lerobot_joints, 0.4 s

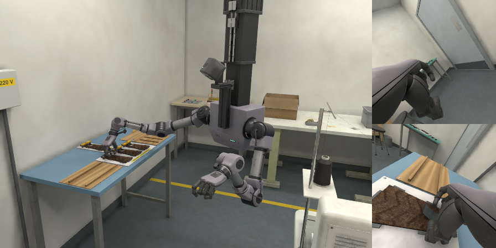R joints 42 52 55 71 -86 -42, 526 -629 18, -5 15 -99, 94 34 0, 23, tips 15 20 109, 23 72 110, 5 43 74, -11 40 66, -27 37 60. L joints 18 11 131 7 -83 7, 548 301 132, 47 0 -88, -88 0 -47, 23, tips 15 -20 108, 23 -72 109, 5 -44 74, -11 -40 66, -27 -37 60. Torso joints 318. Base. Camera 1279 1089 773, -61 -74 -28, -78 63 1
{"right_j1.pos": 41.5, "right_j2.pos": 52.4, "right_j3.pos": 54.7, "right_j4.pos": 70.6, "right_j5.pos": -85.5, "right_j6.pos": -41.8, "right_grip.pos": 24, "right_thumb_x.pos": 15.5, "right_thumb_y.pos": 20.2, "right_thumb_z.pos": 108.6, "right_index_x.pos": 23.2, "right_index_y.pos": 72.5, "right_index_z.pos": 109.9, "right_middle_x.pos": 5.0, "right_middle_y.pos": 43.2, "right_middle_z.pos": 74.0, "right_ring_x.pos": -11.3, "right_ring_y.pos": 39.9, "right_ring_z.pos": 66.0, "right_little_x.pos": -27.0, "right_little_y.pos": 37.4, "right_little_z.pos": 59.7, "left_j1.pos": 18.2, "left_j2.pos": 10.8, "left_j3.pos": 130.5, "left_j4.pos": 7.4, "left_j5.pos": -83.2, "left_j6.pos": 7.1, "left_grip.pos": 24, "left_thumb_x.pos": 15.2, "left_thumb_y.pos": -20.0, "left_thumb_z.pos": 108.1, "left_index_x.pos": 23.2, "left_index_y.pos": -72.1, "left_index_z.pos": 109.4, "left_middle_x.pos": 5.0, "left_middle_y.pos": -43.8, "left_middle_z.pos": 74.0, "left_ring_x.pos": -11.3, "left_ring_y.pos": -39.8, "left_ring_z.pos": 66.1, "left_little_x.pos": -27.0, "left_little_y.pos": -37.4, "left_little_z.pos": 59.7, "t1.pos": 318.0, "forward.pos": 0.0, "left.pos": 0.0, "turn_left.pos": 0.0}

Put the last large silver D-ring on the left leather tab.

{"right_j1.pos": 44.2, "right_j2.pos": 52.0, "right_j3.pos": 57.5, "right_j4.pos": 66.9, "right_j5.pos": -86.1, "right_j6.pos": -40.5, "right_grip.pos": 24, "right_thumb_x.pos": 15.4, "right_thumb_y.pos": 20.2, "right_thumb_z.pos": 108.2, "right_index_x.pos": 23.3, "right_index_y.pos": 71.8, "right_index_z.pos": 110.0, "right_middle_x.pos": 5.0, "right_middle_y.pos": 43.2, "right_middle_z.pos": 74.1, "right_ring_x.pos": -11.4, "right_ring_y.pos": 39.9, "right_ring_z.pos": 66.2, "right_little_x.pos": -27.4, "right_little_y.pos": 37.7, "right_little_z.pos": 59.2, "left_j1.pos": 18.2, "left_j2.pos": 11.0, "left_j3.pos": 130.5, "left_j4.pos": 7.5, "left_j5.pos": -83.2, "left_j6.pos": 7.2, "left_grip.pos": 24, "left_thumb_x.pos": 14.9, "left_thumb_y.pos": -20.1, "left_thumb_z.pos": 108.4, "left_index_x.pos": 23.2, "left_index_y.pos": -72.2, "left_index_z.pos": 109.4, "left_middle_x.pos": 5.0, "left_middle_y.pos": -43.8, "left_middle_z.pos": 74.1, "left_ring_x.pos": -11.6, "left_ring_y.pos": -39.8, "left_ring_z.pos": 65.5, "left_little_x.pos": -27.2, "left_little_y.pos": -37.3, "left_little_z.pos": 59.7, "t1.pos": 317.9, "forward.pos": 0.0, "left.pos": 0.0, "turn_left.pos": 0.0}
